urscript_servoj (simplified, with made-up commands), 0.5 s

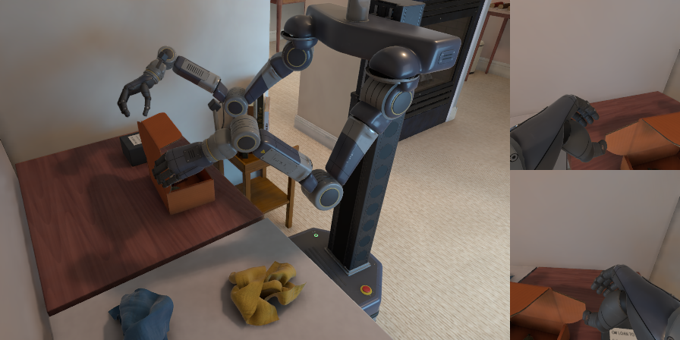R joints 38 52 -8 69 55 -81 -3, 633 -347 221, 22 60 -77, 97 -11 19, 40, tips 15 19 124, 21 74 125, 4 74 126, -13 75 122, -28 77 109. L joints -1 39 -7 92 21 -71 32, 628 45 220, 24 -60 -76, -97 -14 -20, 40, tips 15 -19 124, 21 -74 126, 4 -74 125, -12 -75 121, -27 -77 109. Torso joints 543. Base. Camera 786 837 748, -38 -74 -56, -89 46 0
right: servoj([0.6658, 0.9036, -0.1480, 1.2041, 0.9679, -1.4122, -0.0482])
right: rq_move(148)
right: set_thumb([0.015, 0.019, 0.124])
right: set_index([0.021, 0.074, 0.125])
right: set_middle([0.004, 0.074, 0.126])
right: set_ring([-0.013, 0.075, 0.122])
right: set_little([-0.028, 0.077, 0.109])
left: servoj([-0.0230, 0.6795, -0.1242, 1.6008, 0.3661, -1.2385, 0.5548])
left: rq_move(149)
left: set_thumb([0.015, -0.019, 0.124])
left: set_index([0.021, -0.074, 0.126])
left: set_middle([0.004, -0.074, 0.125])
left: set_ring([-0.012, -0.075, 0.121])
left: set_little([-0.027, -0.077, 0.109])
set_torso([0.543])
set_base([0.000, 0.000, 0.0000])

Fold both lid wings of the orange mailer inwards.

right: servoj([0.6425, 0.8515, -0.1525, 1.2305, 0.9581, -1.3755, -0.0472])
right: rq_move(178)
right: set_thumb([0.015, 0.025, 0.124])
right: set_index([0.021, 0.069, 0.125])
right: set_middle([0.004, 0.069, 0.126])
right: set_ring([-0.013, 0.068, 0.122])
right: set_little([-0.028, 0.070, 0.109])
left: servoj([-0.0569, 0.6520, -0.1355, 1.5832, 0.3268, -1.1949, 0.5908])
left: rq_move(178)
left: set_thumb([0.015, -0.024, 0.124])
left: set_index([0.021, -0.067, 0.126])
left: set_middle([0.004, -0.070, 0.125])
left: set_ring([-0.012, -0.070, 0.121])
left: set_little([-0.027, -0.073, 0.109])
set_base([0.000, 0.000, 0.0002])
